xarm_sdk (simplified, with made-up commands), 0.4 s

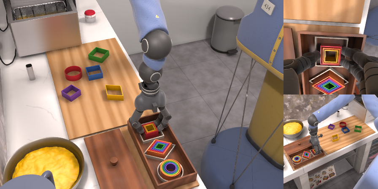R 718 33 55, -2 -1 -100, -99 14 2, 46, tips 0 -35 177, 15 33 178, -15 34 178. Base. Camera 1139 752 958, -35 -66 -67, -88 47 0
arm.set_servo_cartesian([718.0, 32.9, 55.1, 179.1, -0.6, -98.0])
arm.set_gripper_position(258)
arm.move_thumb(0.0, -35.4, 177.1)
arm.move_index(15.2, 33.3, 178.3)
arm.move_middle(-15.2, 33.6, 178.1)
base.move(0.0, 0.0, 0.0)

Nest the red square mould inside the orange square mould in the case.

arm.set_servo_cartesian([718.1, 32.7, 55.3, 179.1, -0.6, -98.0])
arm.set_gripper_position(300)
arm.move_thumb(0.0, -38.9, 177.2)
arm.move_index(15.2, 37.7, 178.4)
arm.move_middle(-15.2, 38.0, 178.2)
